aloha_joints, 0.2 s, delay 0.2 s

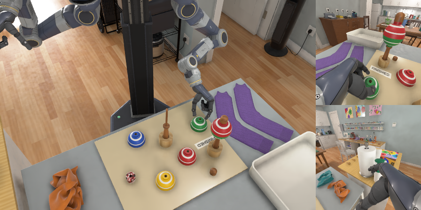R joints 92 71 -24 116 72 -103 62, 364 -448 435, 57 29 -77, 59 -80 13, 96, tips 15 -12 123, 23 106 124, 6 106 125, -10 40 66, -21 39 59. L joints 97 38 -127 121 -18 -72 124, 444 240 78, 58 -29 -76, -44 -90 0, 23, tips 15 -21 124, 15 -73 126, 6 -44 75, -10 -40 66, -21 -39 60. Torso joints 591. Base. Camera 1140 -35 1016, -64 8 -77, 12 99 0
[1.687, 0.670, -2.220, 2.115, -0.322, -1.262, 2.166, 0.24, 0.015, -0.021, 0.124, 0.015, -0.073, 0.126, 0.006, -0.044, 0.075, -0.010, -0.040, 0.066, -0.021, -0.039, 0.060, 1.606, 1.245, -0.419, 2.028, 1.249, -1.803, 1.089, 1.00, 0.015, -0.012, 0.123, 0.023, 0.106, 0.124, 0.006, 0.106, 0.125, -0.010, 0.040, 0.066, -0.021, 0.039, 0.059, 0.591, 0.000, 0.000, 0.000]

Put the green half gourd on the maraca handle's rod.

[1.637, 0.705, -2.248, 2.056, -0.346, -1.236, 2.267, 0.23, 0.015, -0.021, 0.124, 0.015, -0.073, 0.126, 0.006, -0.044, 0.074, -0.010, -0.040, 0.066, -0.021, -0.039, 0.060, 1.606, 1.247, -0.417, 2.026, 1.251, -1.804, 1.089, 1.00, 0.015, -0.012, 0.123, 0.023, 0.106, 0.124, 0.005, 0.106, 0.125, -0.009, 0.040, 0.067, -0.021, 0.039, 0.059, 0.590, 0.000, 0.000, 0.000]
